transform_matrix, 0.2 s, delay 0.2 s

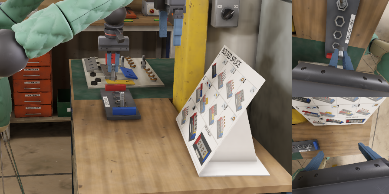R 605 -713 331, 0 0 -100, 0 -100 0, 110. L 547 -254 125, 0 2 -100, -99 17 1, 15. Camera 164 -1978 581, 27 91 -30, 96 -28 3
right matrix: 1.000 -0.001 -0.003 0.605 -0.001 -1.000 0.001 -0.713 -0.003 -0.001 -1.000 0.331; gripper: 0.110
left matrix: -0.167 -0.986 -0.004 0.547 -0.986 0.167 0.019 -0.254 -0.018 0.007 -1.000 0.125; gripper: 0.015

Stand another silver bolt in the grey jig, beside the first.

right matrix: 1.000 -0.002 -0.002 0.604 -0.002 -1.000 0.002 -0.713 -0.002 -0.002 -1.000 0.332
left matrix: -0.032 -0.999 0.002 0.555 -0.999 0.032 0.012 -0.341 -0.012 -0.002 -1.000 0.101; gripper: 0.000
